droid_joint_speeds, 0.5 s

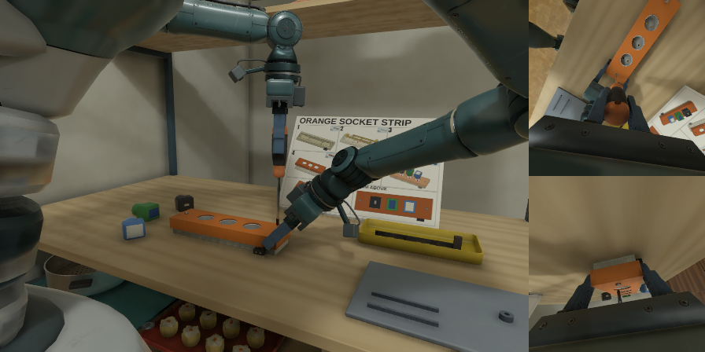R joints 54 47 -85 88 103 -36 -58, 467 -118 30, 14 67 -73, -98 20 0, 78. L joints 94 -10 -100 61 99 -84 -11, 470 -116 214, -1 2 -100, 99 16 0, 33. Torso joints 462. Base. Camera -140 -244 281, 95 25 -20, 25 -97 1

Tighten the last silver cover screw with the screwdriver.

[0.00, 0.00, 0.00, 0.01, 0.00, 0.00, 0.01, 0.38, 0.04, 0.02, -0.06, 0.02, 0.09, 0.05, 2.13, 1.00, -0.003, 0.000, 0.000, 0.000]
